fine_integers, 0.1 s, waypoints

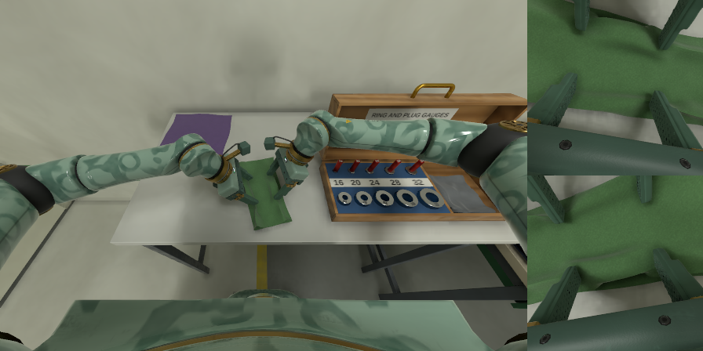R 444 -33 22, -11 43 -90, 97 22 -1, 80. L 425 39 23, 11 -53 -84, -98 -22 1, 80. Base. Head 0 54. Camera 148 0 479, 58 0 -81, 0 -100 0
44399,-3307,2240,-17137,-21476,-3871,8008,42529,3893,2314,21201,-16909,6182,7963,0,0,0,9,9490

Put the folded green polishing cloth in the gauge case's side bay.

44440,-3303,1855,-17029,-21511,-3955,8009,42593,3891,1971,21277,-16854,6277,7964,-5,57,0,179,9480
